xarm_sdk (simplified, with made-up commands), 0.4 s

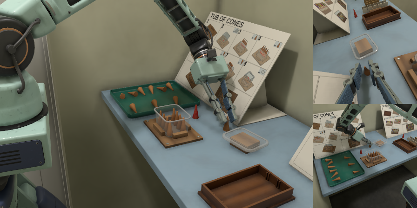R 583 80 46, 5 -74 -67, -100 -7 0, 22. Camera 128 -667 476, 28 86 -42, 95 -31 0
arm.set_servo_cartesian([583.1, 80.4, 45.6, -179.8, -47.6, -86.1])
arm.set_gripper_position(133)

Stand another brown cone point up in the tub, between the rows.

arm.set_servo_cartesian([582.9, 79.1, 53.4, -180.1, -22.2, -86.2])
